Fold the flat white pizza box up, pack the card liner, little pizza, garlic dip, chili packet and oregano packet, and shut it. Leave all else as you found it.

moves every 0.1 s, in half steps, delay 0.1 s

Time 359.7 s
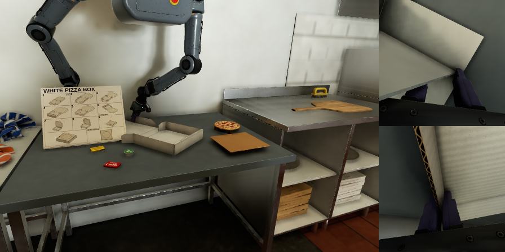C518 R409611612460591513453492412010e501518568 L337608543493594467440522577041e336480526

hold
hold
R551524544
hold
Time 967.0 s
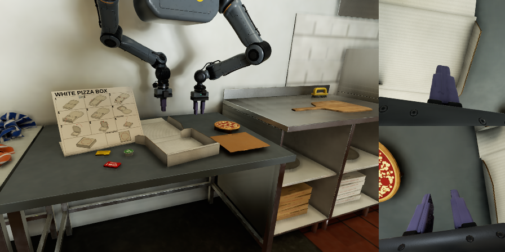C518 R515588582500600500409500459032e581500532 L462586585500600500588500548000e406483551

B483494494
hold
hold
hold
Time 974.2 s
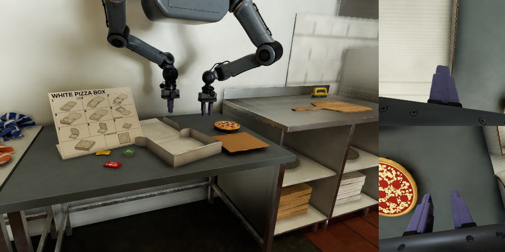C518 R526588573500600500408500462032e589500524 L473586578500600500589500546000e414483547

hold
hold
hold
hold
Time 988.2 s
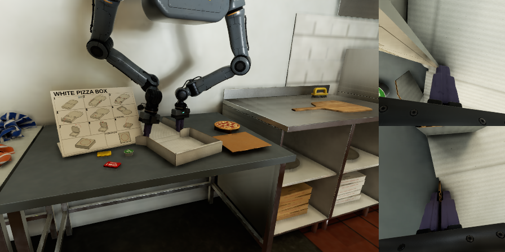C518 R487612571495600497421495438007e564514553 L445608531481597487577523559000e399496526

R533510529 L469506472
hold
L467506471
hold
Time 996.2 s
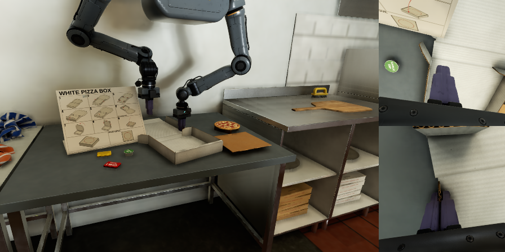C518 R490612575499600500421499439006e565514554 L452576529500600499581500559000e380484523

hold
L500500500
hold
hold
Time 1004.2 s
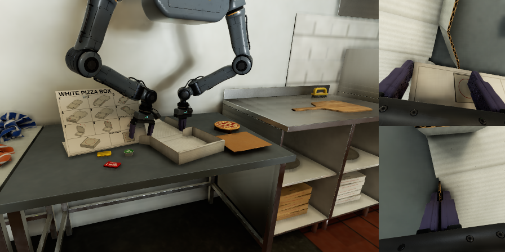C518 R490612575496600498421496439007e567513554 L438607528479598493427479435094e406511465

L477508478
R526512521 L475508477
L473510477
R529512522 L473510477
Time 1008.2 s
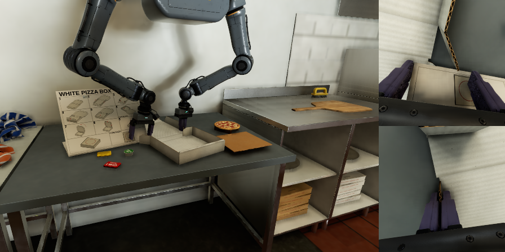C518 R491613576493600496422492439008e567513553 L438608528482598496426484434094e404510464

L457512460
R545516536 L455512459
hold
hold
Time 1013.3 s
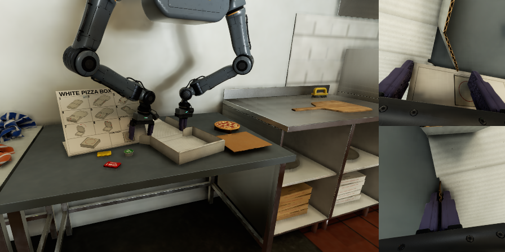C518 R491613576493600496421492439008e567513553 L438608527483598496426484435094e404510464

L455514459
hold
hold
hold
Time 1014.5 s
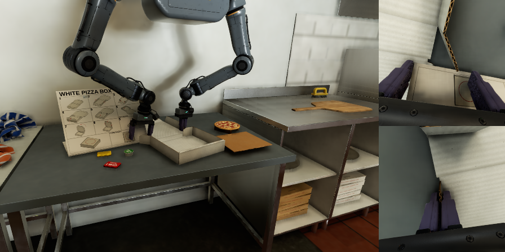C518 R491613576493600496421492439008e567513553 L439608527483598496426485435094e404510464

R541514535
hold
hold
hold
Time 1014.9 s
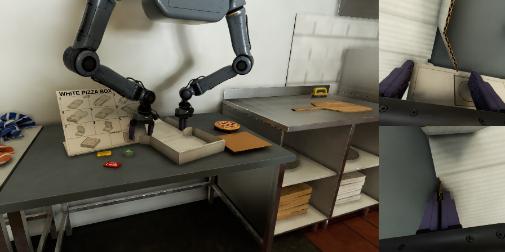C518 R491613576493600496421492439008e567513553 L439608528483598496426485435094e404510464

hold
hold
hold
hold
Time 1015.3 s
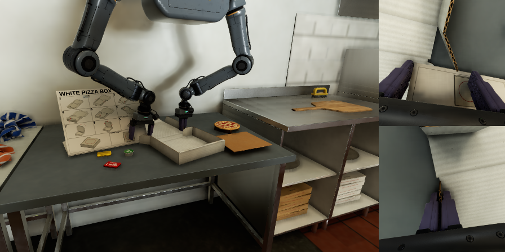C518 R491613576493600496421492439008e567513553 L439608527483598496426485435094e404510464

hold
hold
R541512535
L456516462
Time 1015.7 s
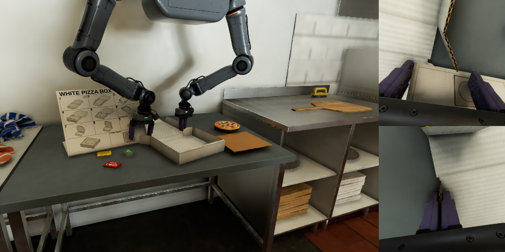C518 R491613576493600496421492439008e567513553 L438608527483598496426485435094e404510464

R539510534
R539510534
L457518460
hold
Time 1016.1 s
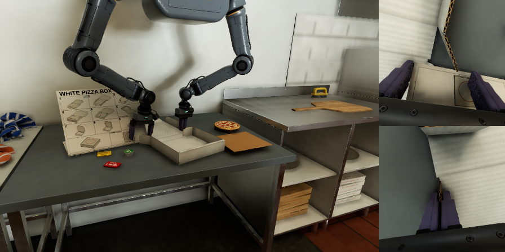C518 R491613576493600496421493439008e567513553 L439608528483598497426485435094e404510464

hold
hold
hold
hold
hold
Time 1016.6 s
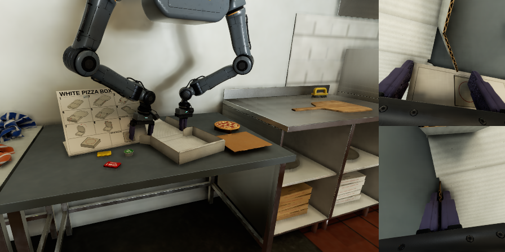C518 R491613576493600497421493439008e567513553 L439608528483598497426485434094e404510464

hold
hold
hold
hold
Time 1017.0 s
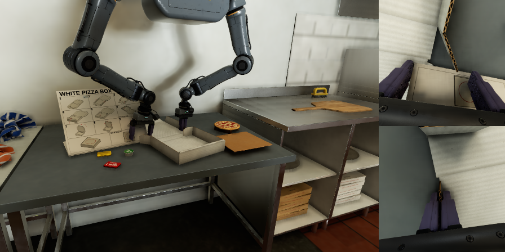C518 R491613576493600497421493439008e567513553 L439608528483598497426485434094e404510464

hold
hold
hold
hold
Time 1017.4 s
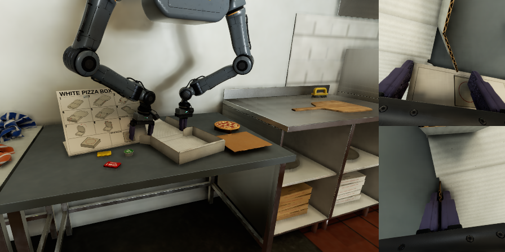C518 R491613576493600497421493439008e567513553 L439608528483598497426485434094e404510464

hold
hold
hold
hold
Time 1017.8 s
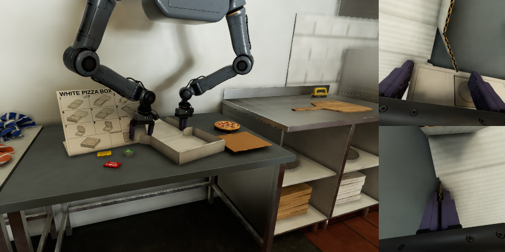C518 R491613576493600497421493439008e567513553 L439608528483598497426485434094e404510464

hold
hold
hold
hold
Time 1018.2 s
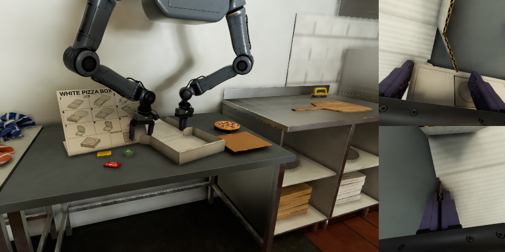C518 R491613576493600496421493439008e567513553 L439608528483598497426485434094e404510464

hold
R538510531
hold
hold
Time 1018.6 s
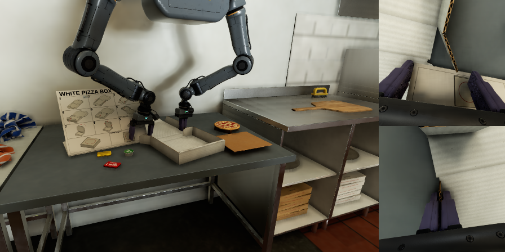C518 R491613576493600497421493439008e567513553 L439608528483598497426485434094e404510464

hold
hold
hold
hold
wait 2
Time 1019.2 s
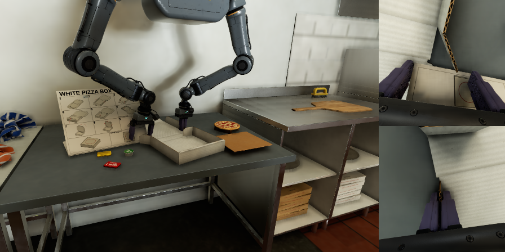C518 R491612576493600497421493439008e568513553 L439608528483598497426485434094e404510464

hold
hold
hold
hold
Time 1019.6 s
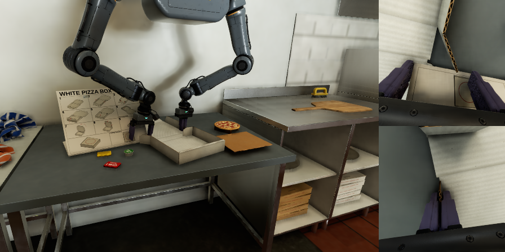C518 R491613576493600497421493439008e567513553 L439608528483598497426485434094e404510464

hold
hold
R538510531 L456516462
R538508531509504486500 L455516464483498517500
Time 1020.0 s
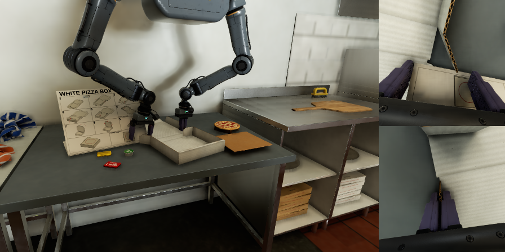C518 R491613576494600496421493439008e567513553 L439608528483598496426484434094e404510464

R538510531 L455516464483500517500
R539510529509504485500 L452516465
hold
R541508530509504486500 L454516465483498517500
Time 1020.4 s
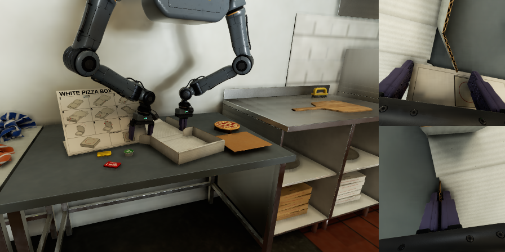C518 R491612575494600496420493440008e567513553 L438608528483598496425485436094e404510464

L453516467483500517500
R538508531509504486500 L453516467
R538508531509504486500 L453516467484498519500
R538510531509506486500 L453516467484498519500
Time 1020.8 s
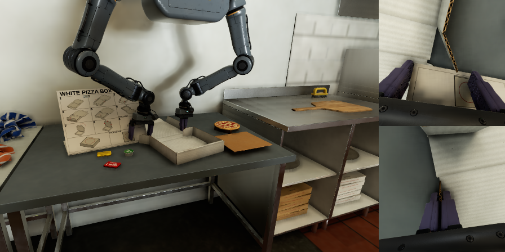C518 R492612575494600496420493441008e568513552 L438608528483599497424485437094e404510464

R538508531 L453516467485500517500
R539508529509504486500 L453516467
R537508528 L452516466
R537508528509504485500 L452516466485498517500
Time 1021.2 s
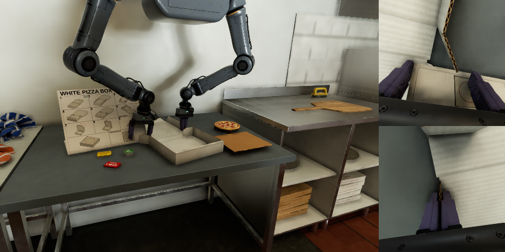C518 R492612575493600496419492442008e568513552 L438608529482598497423484438094e404510465

R537508528 L453516467485500517500
R537508528509504486500 L452516466
R540508527 L453516467485498517500
R540508527509504486500 L453516467485498517500
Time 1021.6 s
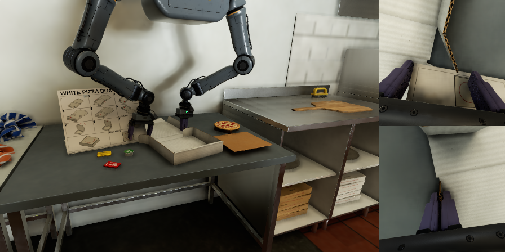C518 R492612575494600496418493444008e568513551 L437608529482598497422484439094e403510465

L453516469
R539506529 L453516469485500517500
R540506527507504485500 L453516469
L453516469
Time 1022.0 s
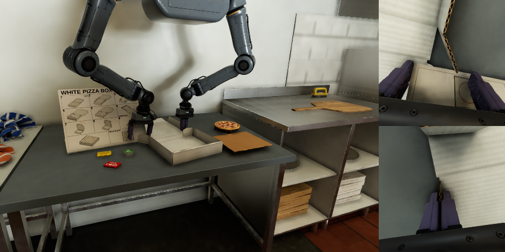C518 R493612574494600497417493445008e569513551 L437608530482598498421485440094e403510466

R540506528 L453516469484498519500e493500515
R540506528507504485500 L452516471485500517500e492500516
hold
L453516467
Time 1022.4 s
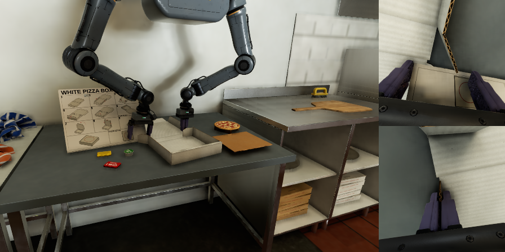C518 R493612574494600497416493446008e569513551 L436608530482598498421484441094e402509467

hold
hold
hold
hold
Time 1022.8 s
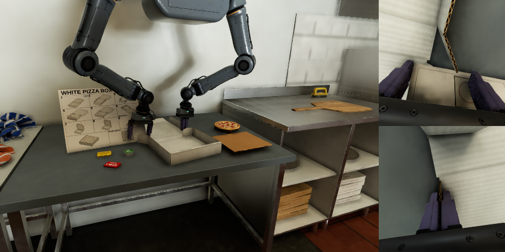C518 R493612574494600496416493447008e569513550 L436609531482598498420484441094e402510467

hold
hold
hold
hold
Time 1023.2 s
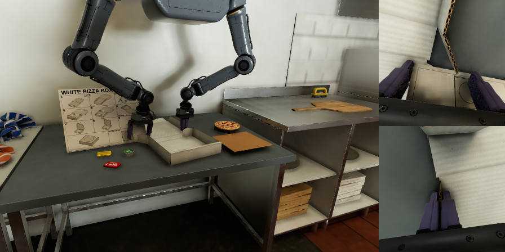C518 R493612574494600497416493447008e569513551 L436609531482598498421484441094e402509467

hold
hold
hold
R537508528
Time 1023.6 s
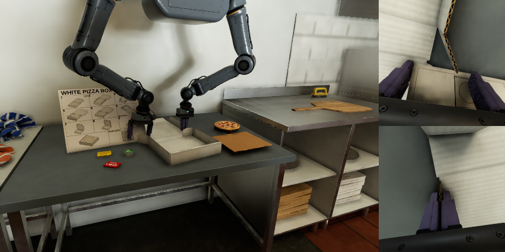C518 R493612574494600496416493447008e569513550 L436609531482598498421484441094e402510467

hold
hold
hold
hold
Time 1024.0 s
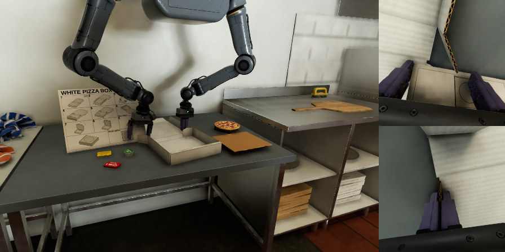C518 R493612574494600496416493446008e569513550 L436609531482598498421484441094e402510467

hold
hold
hold
R537508528
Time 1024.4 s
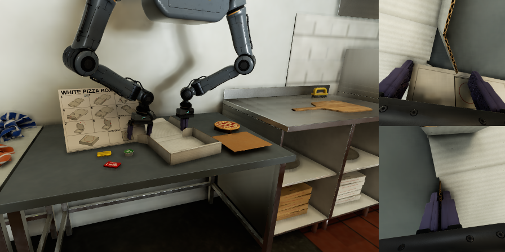C518 R493612574494600497416493447008e569513550 L436609531482598498421484441094e402510467

R540506527 L453514467485498517500
R540508527509504486500 L453514469485500517500
R540510528 L453514469
R542508528 L453514469
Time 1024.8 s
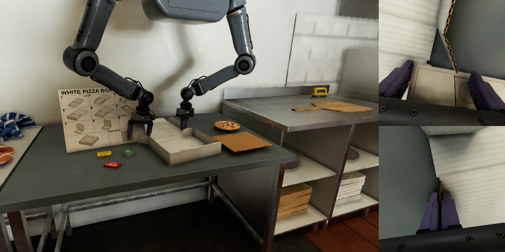C518 R493612573494600497415493447008e569513550 L436609531482598498420484442094e402510467

R542508528507504485500 L452514471485500517500
L450514470
R542510528
R542508528507504485500 L450514470487498518500
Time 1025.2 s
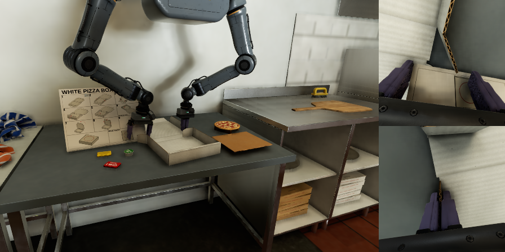C518 R494612573494600497415493448008e570513550 L436609531482598498419484443094e402510467

R545508527507504485500 L450512470487500518500
L450512470
R542510528509504485500 L448512469
R543510527 L447512471486500520500
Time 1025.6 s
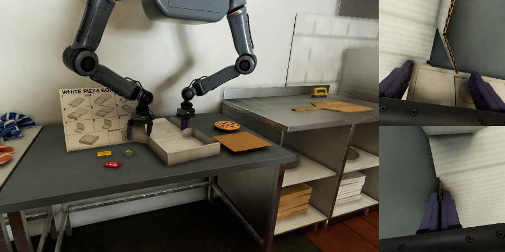C518 R494612573493600496414492449008e570513549 L435609532482598498418484444094e402510468

R545510527508504484500
L447514471
R544508529508504484500 L447514471485498517500
R545510527 L447514471487500518500
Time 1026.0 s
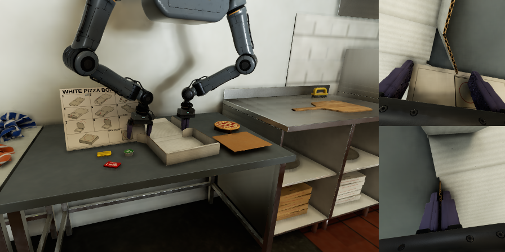C518 R494612573493600497413492451008e570512549 L435609532482598499418484446094e402510469

R546510528
R546508528507504485500 L445512470
L445514470485498517500
R548510529508504482500 L445514470487500518500
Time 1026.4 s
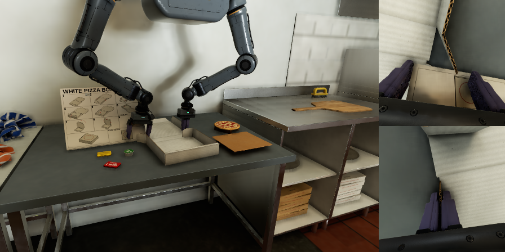C518 R494612572492600497413492452008e571512548 L434609533482598499417484447094e401509469

R548512529 L445512470
R549512527 L445512470486498520500
R548510529508504484500 L445512470
R548510529 L445512470486498520500
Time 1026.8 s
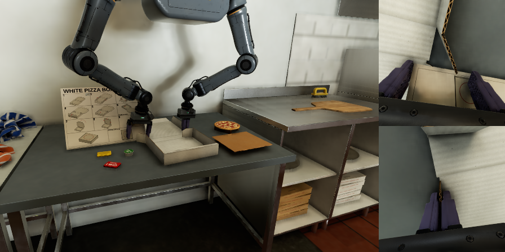C518 R495612572493600497412492453008e571512548 L434609533482598500416485448094e401509469

hold
hold
hold
hold
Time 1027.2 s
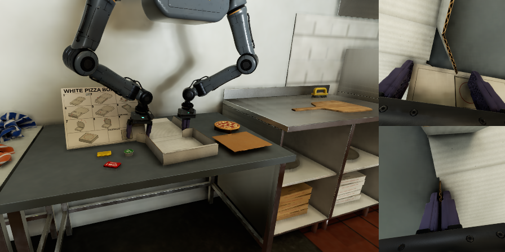C518 R495612572492600497411492454008e571512548 L434609534482598500416484449094e401509469

hold
hold
hold
hold
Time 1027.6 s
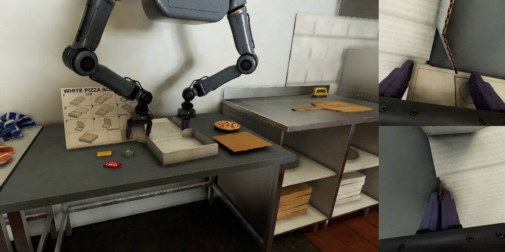C518 R495612572492600497412492454008e571512548 L434609534482598500416484449094e401509469

hold
hold
hold
hold
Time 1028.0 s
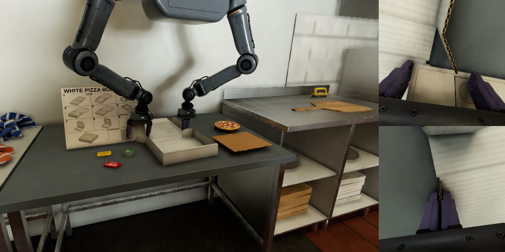C518 R495612572492600497411491454008e571512548 L434609534482598499416484449094e401509469

hold
hold
hold
hold
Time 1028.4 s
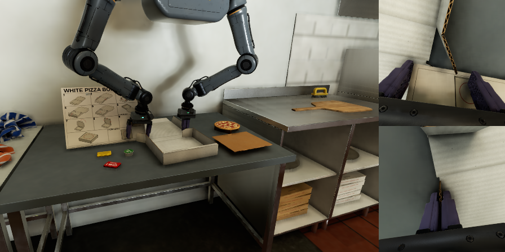C518 R495612572492600497412492454008e571512548 L434609533482598500416484448094e401509469

hold
hold
hold
hold
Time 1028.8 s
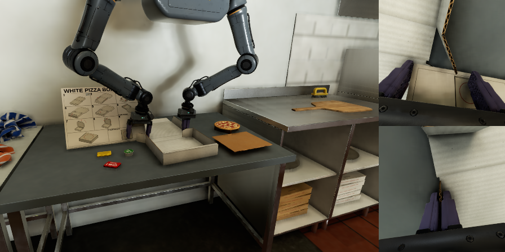C518 R495612572492600497412492454008e571512548 L434609534482598500416484448094e401509469

R546512528 L445512468487498518500
R547512526508502482500 L444512469
hold
R549510527507504481500 L445512472486500520500
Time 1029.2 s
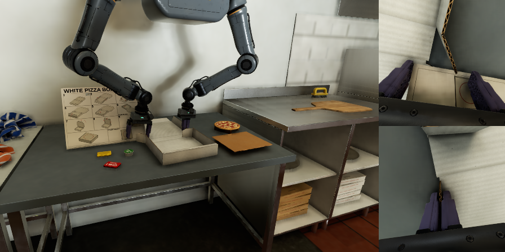C518 R495612572492600497411492455008e572512548 L434609534482598500415484449094e401509469

R551510528
R549510527 L445512472
R549510527 L445512472489498519500
R550512525508504484500 L445512472
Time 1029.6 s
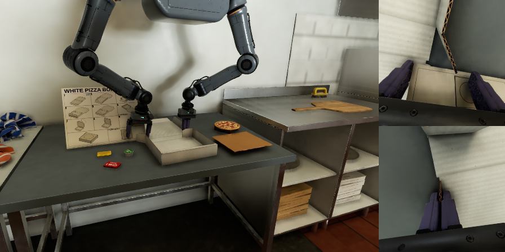C518 R495612572492600497411492456008e572512547 L434609534482598499415484450094e401510470

R550510525 L444512474486498520500
R552512526507504481500 L444512474486500520500
L444512474
R549510527 L442512473
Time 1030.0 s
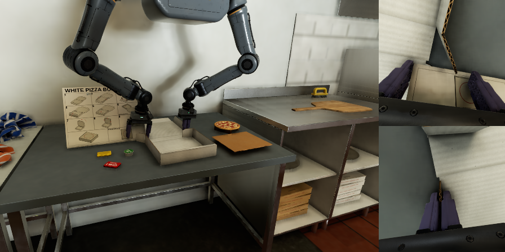C518 R496612571492600497410491457008e572512547 L434609535482598500414484452094e401509470

R550510525 L442512473489498519500
R550512525507504481500 L441512475
R550512525507504481500 L441512475488498521500
L441512475
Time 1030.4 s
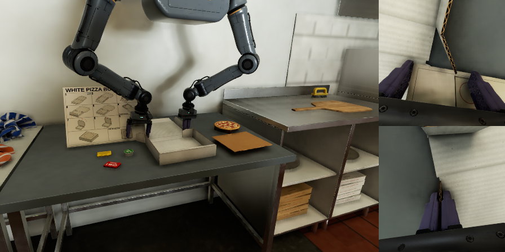C518 R496612571492600497409492459008e572512546 L433609535483598501413485453094e400509470

R552510526 L441512475488498521500
R550508525506504483500 L441512475
R552510526 L441512475488498521500
R552510526 L441512475
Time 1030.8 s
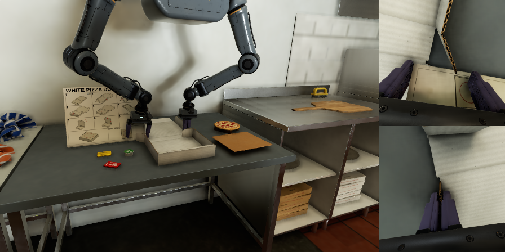C518 R496612570492600497409491460008e573512546 L433609536482598501413485454094e400509471

R552510526507504481500 L441512475486498520500
R553510524 L441512475
L441512475488498521500
R553512524 L441512475
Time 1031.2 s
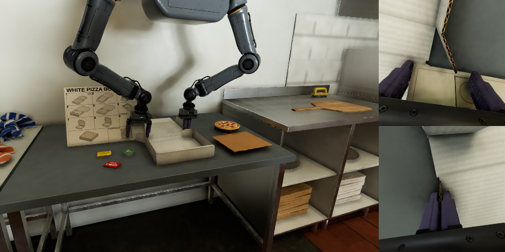C518 R497612570491600497408491461008e573511545 L433609537482598500412484455094e401510471

R552510526507502481500 L441512475488498521500
hold
hold
hold
